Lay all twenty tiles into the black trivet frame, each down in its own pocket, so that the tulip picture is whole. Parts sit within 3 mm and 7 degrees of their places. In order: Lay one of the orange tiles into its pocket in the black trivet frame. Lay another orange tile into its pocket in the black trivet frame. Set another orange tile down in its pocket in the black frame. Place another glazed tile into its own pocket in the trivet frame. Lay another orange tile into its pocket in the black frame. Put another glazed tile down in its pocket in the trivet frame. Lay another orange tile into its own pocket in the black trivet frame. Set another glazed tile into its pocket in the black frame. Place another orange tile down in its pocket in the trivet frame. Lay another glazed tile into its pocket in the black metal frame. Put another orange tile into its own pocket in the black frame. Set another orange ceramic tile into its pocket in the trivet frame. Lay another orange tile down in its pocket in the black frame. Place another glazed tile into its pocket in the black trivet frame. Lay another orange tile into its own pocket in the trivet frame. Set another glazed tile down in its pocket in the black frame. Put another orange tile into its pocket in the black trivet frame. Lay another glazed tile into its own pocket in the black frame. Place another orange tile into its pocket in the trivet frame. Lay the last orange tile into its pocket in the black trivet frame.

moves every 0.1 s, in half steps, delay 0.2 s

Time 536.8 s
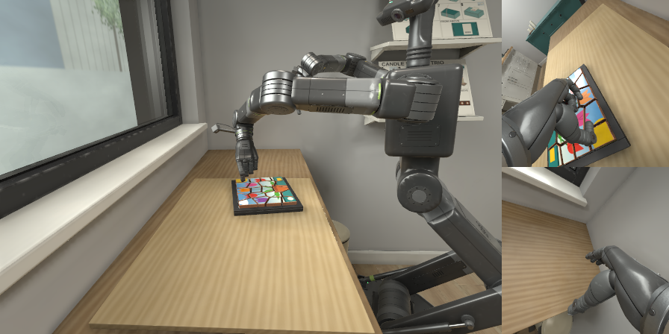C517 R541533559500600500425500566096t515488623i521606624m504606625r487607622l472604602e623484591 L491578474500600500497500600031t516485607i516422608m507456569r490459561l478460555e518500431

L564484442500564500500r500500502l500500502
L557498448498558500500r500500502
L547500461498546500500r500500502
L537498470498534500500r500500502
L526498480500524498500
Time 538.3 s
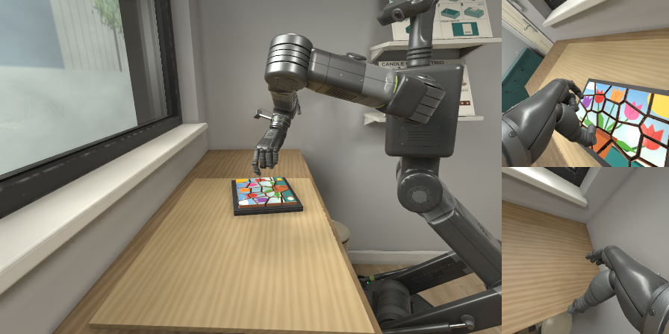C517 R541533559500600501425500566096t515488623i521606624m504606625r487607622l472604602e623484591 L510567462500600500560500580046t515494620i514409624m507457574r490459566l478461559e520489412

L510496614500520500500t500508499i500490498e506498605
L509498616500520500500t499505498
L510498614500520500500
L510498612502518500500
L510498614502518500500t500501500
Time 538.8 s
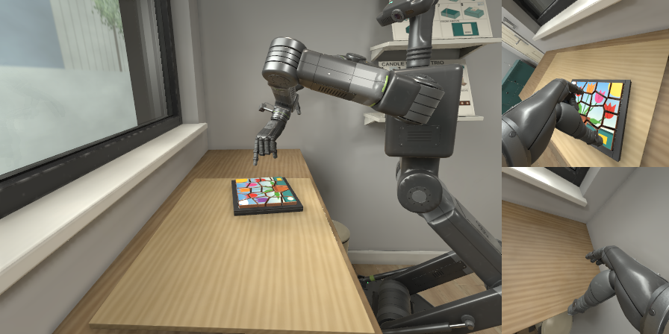C517 R541533559500600500425500566096t515488623i521606624m504606625r487607622l472604602e623484591 L512566489500600499571500570070t515511623i515395624m507457574r490459566l478461559e522489438

L508498612502518500500e532514591
L506498597502516500500
L505498578502514500500
L504498557502510500500e517524539
L503498538502508500500e509528529
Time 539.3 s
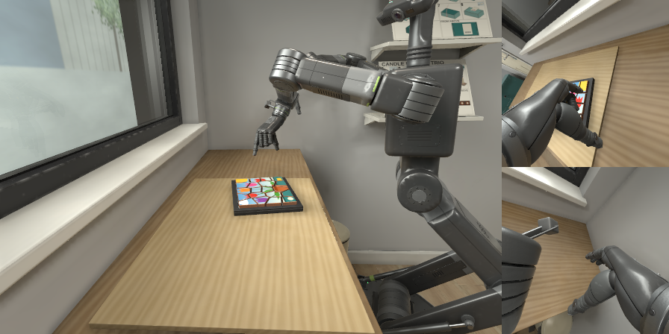C517 R541533559500600500425500566096t515488623i521606624m504606625r487607622l472604602e623484591 L514566517500600499581500559072t515512623i515394624m507457574r490459566l478461559e529493459

L502498517e503520513
hold
hold
hold
hold
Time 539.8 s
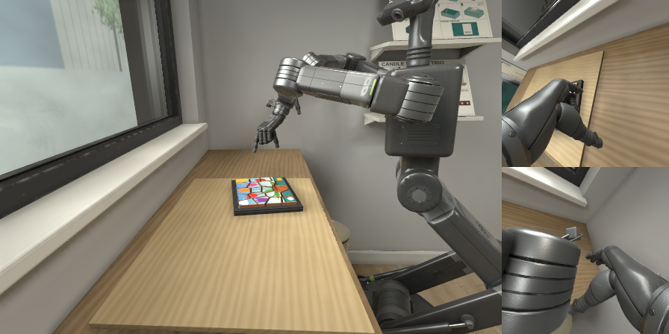C517 R541533559500600500425500566096t515488623i521606624m504606625r487607622l472604602e623484591 L515566524501600500583500555071t515512623i515394624m507457574r490459566l478461559e531497462

hold
hold
L499498496
hold
hold
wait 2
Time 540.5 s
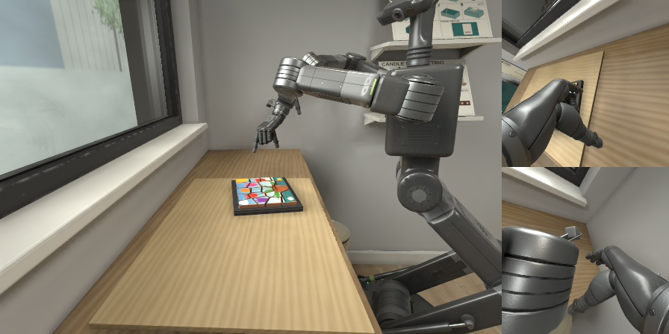C517 R541533559500600500425500566096t515488623i521606624m504606625r487607622l472604602e623484591 L515566524500600500583500555071t515512623i515394624m507457574r490459566l478461559e530497462

hold
hold
hold
hold
hold
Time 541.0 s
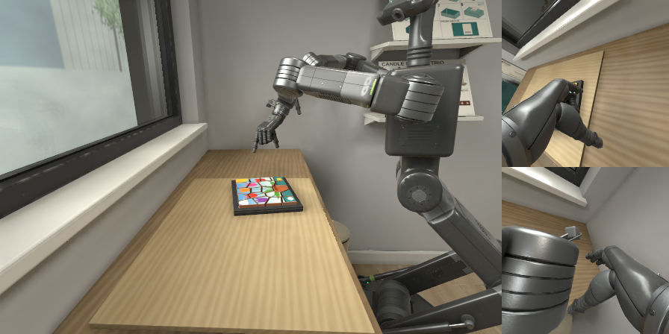C517 R541533559500600500425500566096t515488623i521606624m504606625r487607622l472604602e623484591 L515566524500600500583500555071t515512623i515394624m507457574r490459566l478461559e530497462

hold
hold
hold
hold
hold
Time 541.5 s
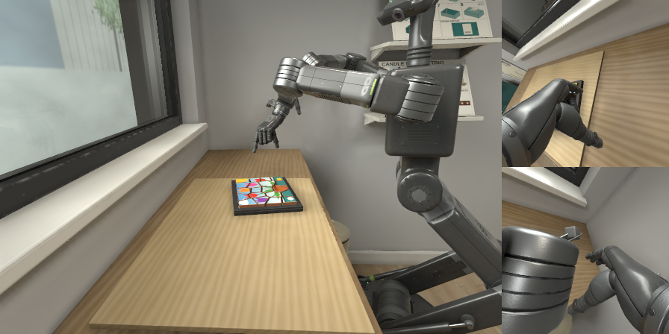C517 R541533559500600500425500566096t515488623i521606624m504606625r487607622l472604602e623484591 L515566524500600500583500555071t515512623i515394624m507457574r490459566l478461559e530497462

done
